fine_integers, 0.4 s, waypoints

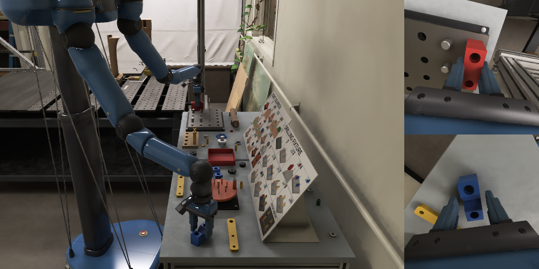R 572 -423 37, 0 0 -100, -93 37 0, 51. L 272 721 76, 0 0 -100, -23 97 0, 30. Base. Camera 785 -1299 798, -21 89 -41, 97 23 0
57234,-42282,3742,17639,-25944,-6,5051,27237,72092,7561,-3626,31187,-41,2970,0,0,0

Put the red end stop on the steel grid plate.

57177,-42334,2861,17683,-26009,-14,1051,27196,72041,7491,-3634,31187,-21,4170,1,17,4
